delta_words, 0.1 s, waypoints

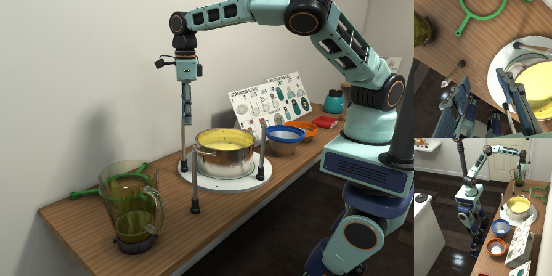R -67 278 885, 0 100 -1, -15 1 99, 55. Base. Camera 564, 0 37 93, 100 0 0

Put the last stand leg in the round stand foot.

R right 11 down 1 near 51 ccw 11 B500501500
